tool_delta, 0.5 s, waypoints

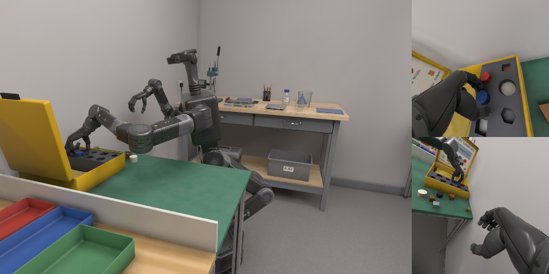R -432 325 1643, -14 96 -23, -72 -26 -64, 48, tips 15 15 124, 21 78 125, 4 79 125, -13 79 121, -27 81 109. L -595 437 1161, -4 100 3, 98 3 20, 46, tips 15 -15 125, 24 -76 126, 6 -75 126, -10 -41 66, -21 -39 60. Base. Camera 1307, 1 29 96, 100 -2 0

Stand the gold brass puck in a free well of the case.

R500500500500500500501t500500500i500500500m500500500r500499500l500499501 L512500474500500499497t500497500i500500500m500500500r500500499l500500500 B500500500
